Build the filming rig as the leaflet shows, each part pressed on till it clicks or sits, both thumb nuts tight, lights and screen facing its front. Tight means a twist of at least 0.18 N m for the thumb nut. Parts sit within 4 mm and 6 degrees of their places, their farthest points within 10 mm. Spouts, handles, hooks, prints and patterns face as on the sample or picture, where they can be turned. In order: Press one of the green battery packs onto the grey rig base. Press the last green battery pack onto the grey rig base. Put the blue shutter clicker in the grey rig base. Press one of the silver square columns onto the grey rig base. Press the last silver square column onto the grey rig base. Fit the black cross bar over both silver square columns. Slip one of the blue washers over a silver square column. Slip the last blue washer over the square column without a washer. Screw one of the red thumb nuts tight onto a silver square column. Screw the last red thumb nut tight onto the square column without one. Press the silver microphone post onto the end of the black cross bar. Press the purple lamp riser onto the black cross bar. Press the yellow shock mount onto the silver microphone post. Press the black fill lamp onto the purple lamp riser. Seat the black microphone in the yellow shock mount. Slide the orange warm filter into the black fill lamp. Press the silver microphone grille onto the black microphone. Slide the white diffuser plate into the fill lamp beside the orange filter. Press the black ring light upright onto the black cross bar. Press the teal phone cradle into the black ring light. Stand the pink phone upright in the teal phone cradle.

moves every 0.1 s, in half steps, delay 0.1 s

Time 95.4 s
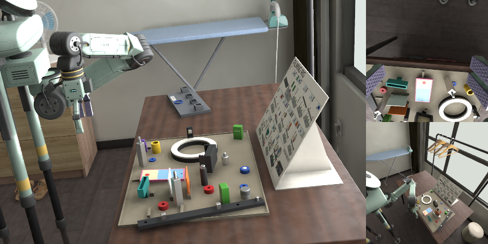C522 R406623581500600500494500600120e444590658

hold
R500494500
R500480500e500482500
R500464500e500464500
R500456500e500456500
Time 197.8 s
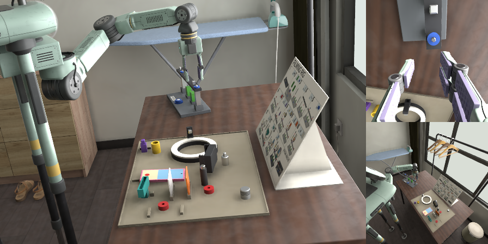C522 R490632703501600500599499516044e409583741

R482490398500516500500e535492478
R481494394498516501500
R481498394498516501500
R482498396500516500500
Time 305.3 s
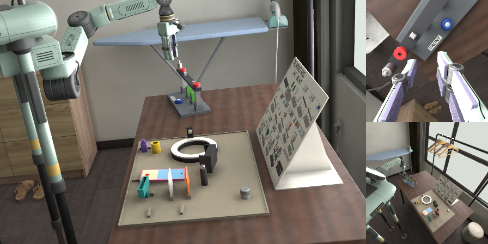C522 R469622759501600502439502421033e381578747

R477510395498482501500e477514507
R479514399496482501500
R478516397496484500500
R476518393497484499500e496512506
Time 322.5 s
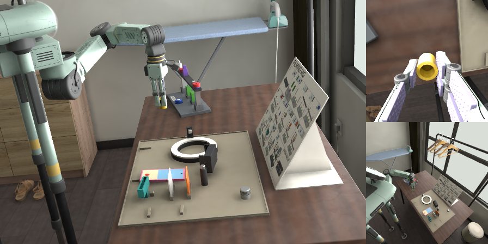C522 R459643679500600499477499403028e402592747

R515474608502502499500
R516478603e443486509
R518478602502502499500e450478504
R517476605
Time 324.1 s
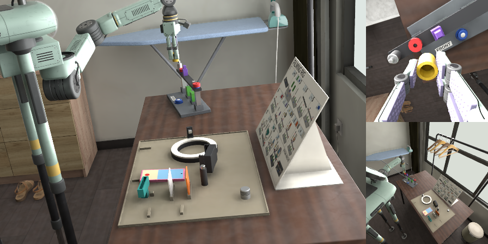C522 R472624774500600499472499404028e388588750

R514500582
R510510550
R506518521
R505514507
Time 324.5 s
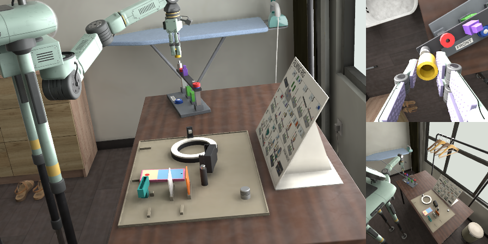C522 R475625788500600499472499404028e397588748

hold
hold
hold
R501506497
R501514497
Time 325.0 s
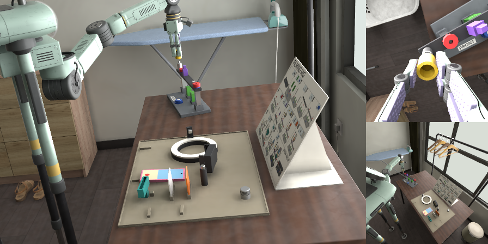C522 R475626789501600500471500404028e398589748

R499516498501502502500
R500516500
R500516500500500500500
R500520500
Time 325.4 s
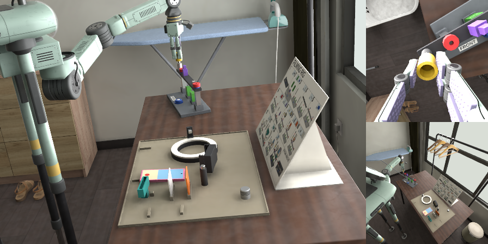C522 R475630789500600500471500404028e397591748

R502528499
R502524499
R502526499
R502534499
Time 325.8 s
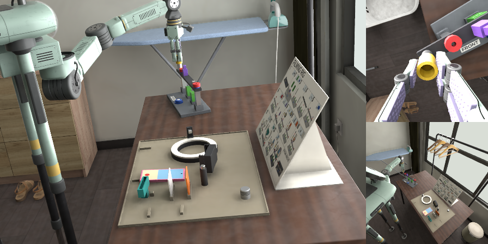C522 R475632789500600501471501404028e396592749

R502536499
hold
hold
R502518499498500501500
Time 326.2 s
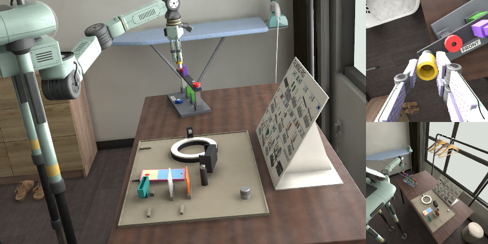C522 R475632789501600501471501404028e396592749

R502502499500500500500
R500498500
R500494500
hold
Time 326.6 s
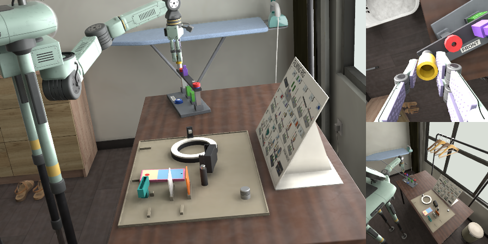C522 R475632789501600501471501404028e396592749

hold
R502494499502500499512
hold
hold
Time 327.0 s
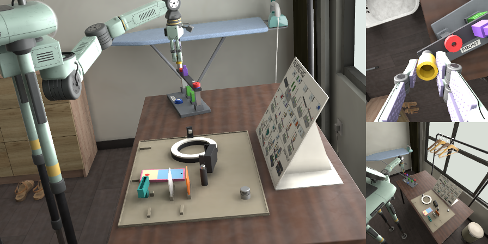C522 R475632789501600501471501404030e396592749

hold
hold
hold
R498492501
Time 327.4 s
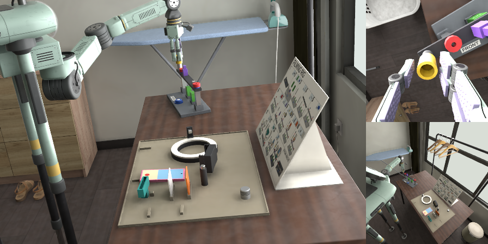C522 R475631789501600502471502404040e396592749

R498474501
R501456491
R502444478
R506446453500500500540
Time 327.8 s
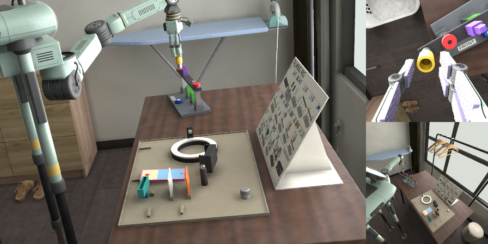C522 R475625788501600501471502404040e396589748

R509454422498500501540
R510468402498500501540
R511480393500500500540
R510488391500498500540
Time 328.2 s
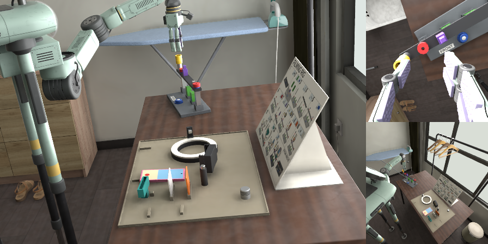C522 R477616770501600502471502404058e394583747

R511494389498498501534
R510498391
R510500391
R511504389
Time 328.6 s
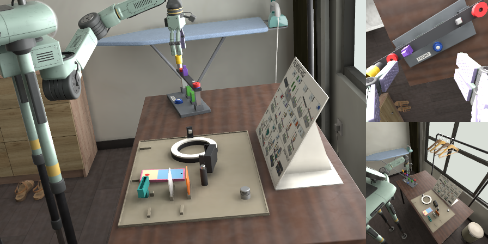C522 R479614746501600502472502404093e392581746

R512506391
R513506388
R512508391
R511510393
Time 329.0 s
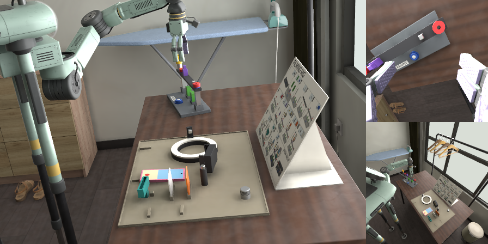C522 R482615722501600502472502404096e396578744

R512512391498498501500
R512512391
R512512391
R511514393
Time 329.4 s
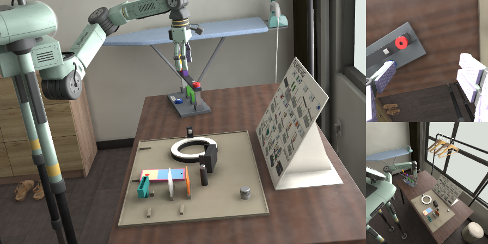C522 R484618697500600502473502404096e405576740

R511514393e555502470
R511516395e567526472
R510518391e571526467
R510518391498500501500
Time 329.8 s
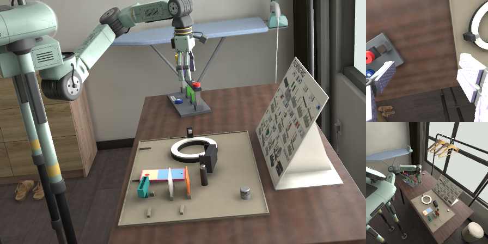C522 R487622674500600501473501404096e418576733

R511518395
R512520391
R511520395497498499500e561514442
R509520396e565530441
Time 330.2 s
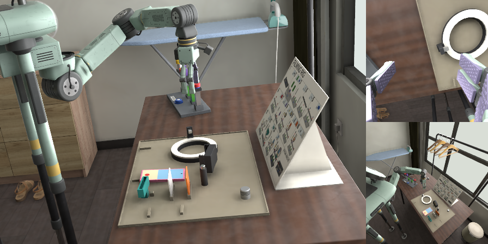C522 R489626650500600501473501404096e432577721

R511522395e560524432
R511524395e552512424
R509524396
R511526393
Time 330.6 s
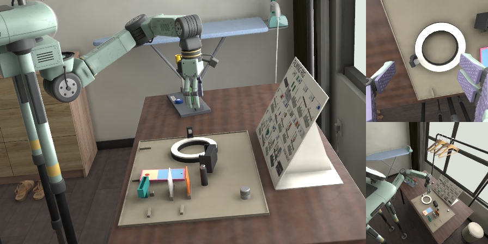C522 R491631626500600501474501404096e445581706

R512528397
R509532396
R509534396
R511538400497498499500
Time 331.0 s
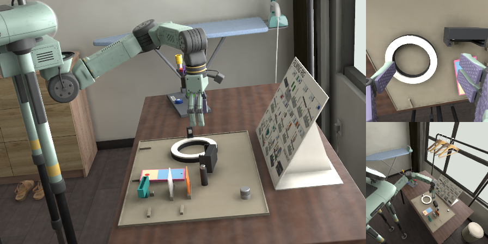C522 R493637603500600501474501404096e454584687

R510542408
R510542430
R506538455
R504524481
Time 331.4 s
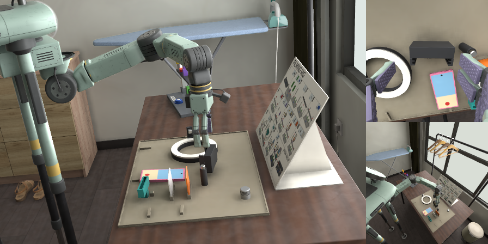C522 R495646585500600500475500403096e458589668

R502512495
R502504499500500500500
hold
hold
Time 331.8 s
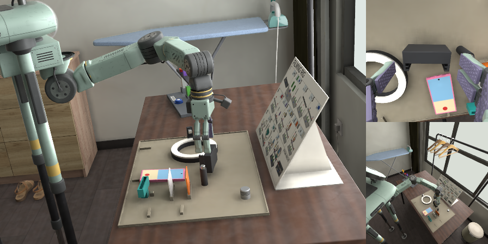C522 R496649583500600500475500403096e459591666

R501508502
R501520502499502498500
R501534502
R500540500
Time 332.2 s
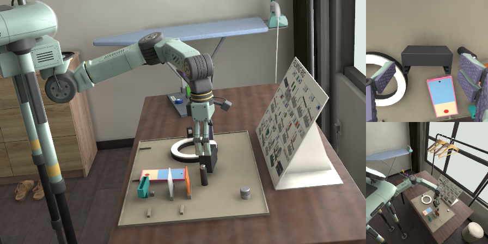C522 R496652584501600500474500404096e459592666

R500536500
R500526500
R500512500
hold
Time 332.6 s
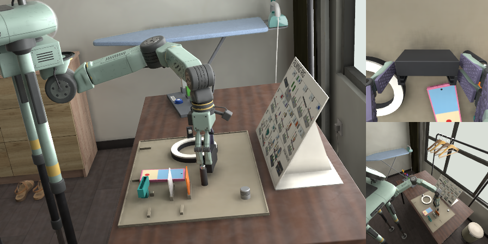C522 R496659584501600500474500404096e460595667

R500500500
R500500500500500500475
hold
hold
hold
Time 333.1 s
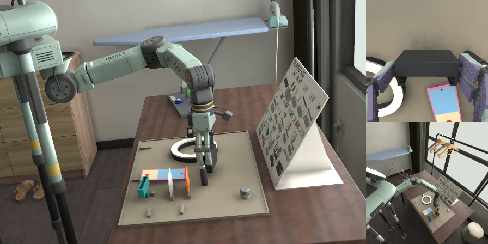C522 R496659584501600500474500404089e460595667

hold
hold
hold
hold
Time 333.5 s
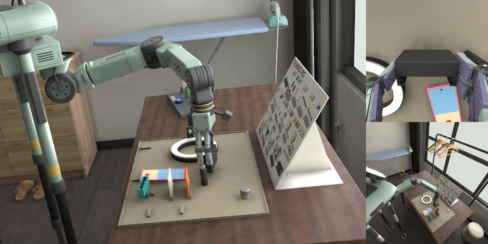C522 R496659584501600500474500404081e460595667

hold
hold
R500484500
R501468504
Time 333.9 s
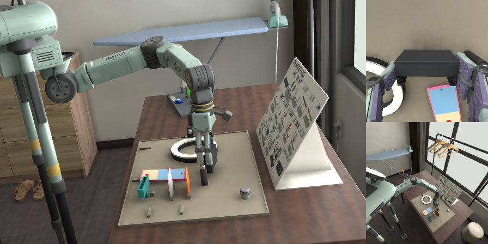C522 R496659584501600500474500404081e460595667

R499456520
R496452540500498500500
R493450567500494500500
R493454588501492502500
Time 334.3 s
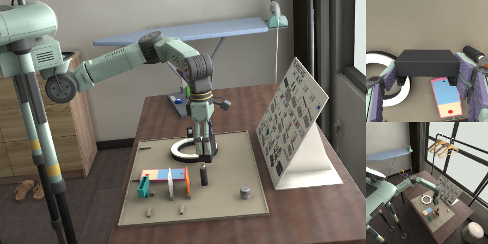C522 R495650588501600500474500403081e459591671

R493460599501492502500
R491464604501492502500
R491468606501492502500
R493470605501492502500
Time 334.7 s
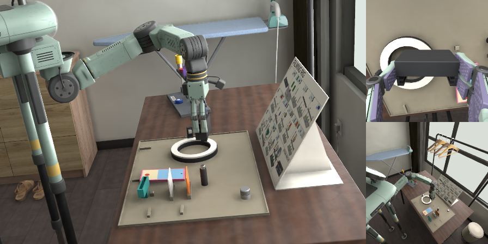C522 R494641609501600500480500402081e453585690

R493472605501492502500e459492582
R491474606501492502500e455494579
R491476606503490501500e452494576
R492476608502490499500
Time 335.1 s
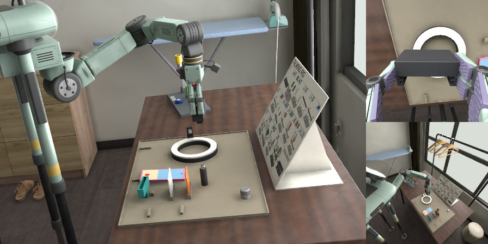C522 R492635632500600499486499401081e444582709

R491476606500492500500
R491476606501492502500
R492478608501492502500
R492480608501492502500
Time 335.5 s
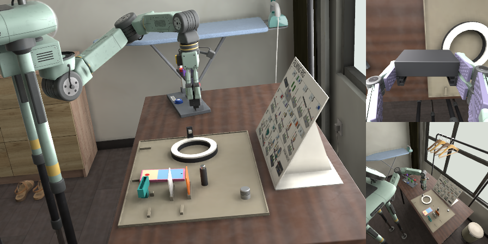C522 R490630656501600500493500400081e432581724

R492480608502490499500
R491480606502490499500
R491482604503492501500
R492482608501492502500
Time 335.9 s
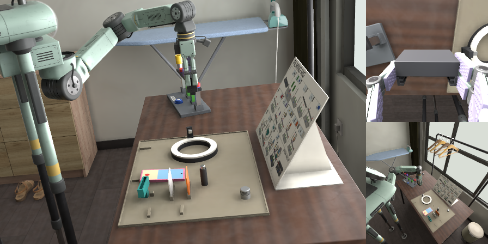C522 R488625679501600500500500400081e418581735

R493482605500492500500
R493482610502490499500
R490484609502490499500
R492484608500492500500
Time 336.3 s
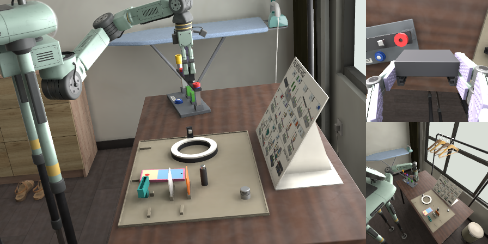C522 R486621703500600500506500400081e407582742

R492484608500492500500
R491486606503492501500
R491488606503492501500
R493488605502490499500
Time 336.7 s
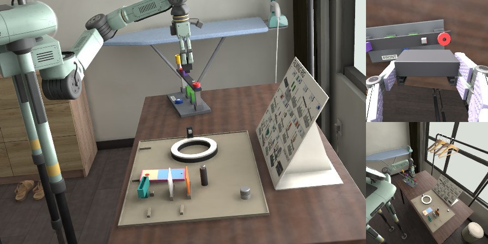C522 R484618727500600500513500401081e399582745

R491490606502490499500
R491492604502492499500
R491496595502492499500
R496502579500494500500
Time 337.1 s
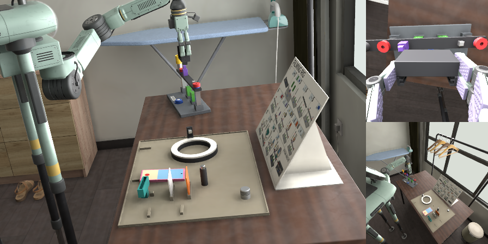C522 R482616751500600500520500402081e396583746

R498510550
R500516522502498499500
R500512506
hold
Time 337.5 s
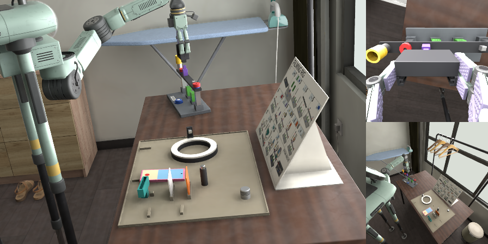C522 R481618763500600500523500403081e396584747

hold
hold
R501506497
R499512498501502502500
R499516498e501516504
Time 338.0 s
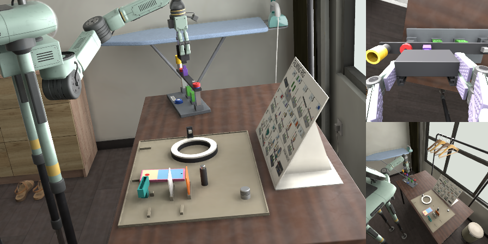C522 R481619763501600500523500403081e396585747

R499518498e498516505
R500520500
R500520500
R500522500
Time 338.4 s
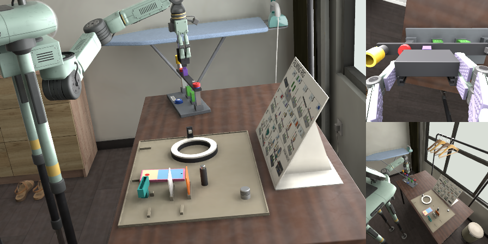C522 R481623763500600501522501403081e396587748

R500524500
R500528500
R502536499
hold
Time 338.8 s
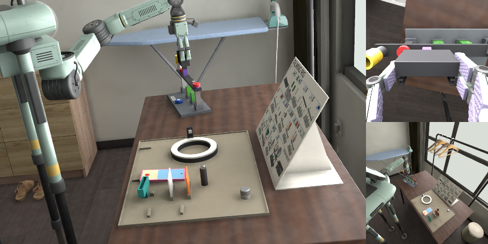C522 R481625762501600501522501403081e395589749

hold
R500518500498500501500
R500502500500500500500
R500496500
